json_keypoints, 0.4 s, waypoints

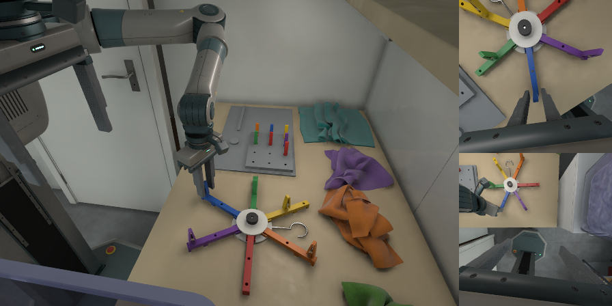R 412 -54 358, 0 0 -100, 0 -100 0, 128. L 506 193 50, 0 0 -100, -33 -94 0, 30. Base. Camera 753 -278 592, -27 74 -62, 95 32 -3
{"right": {"points": [411.8, -53.4, 478.0, 411.6, 20.5, 358.0, 411.5, -127.5, 358.1]}, "left": {"points": [506.1, 192.6, 170.1, 497.7, 169.5, 50.0, 514.4, 216.7, 50.3]}, "base": [0.0, 0.0, 0.000]}

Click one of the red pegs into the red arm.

{"right": {"points": [411.7, -53.4, 477.8, 411.6, 20.5, 357.8, 411.5, -127.5, 357.9]}, "left": {"points": [506.9, 193.0, 191.6, 498.8, 170.0, 71.5, 515.4, 217.3, 71.8]}}
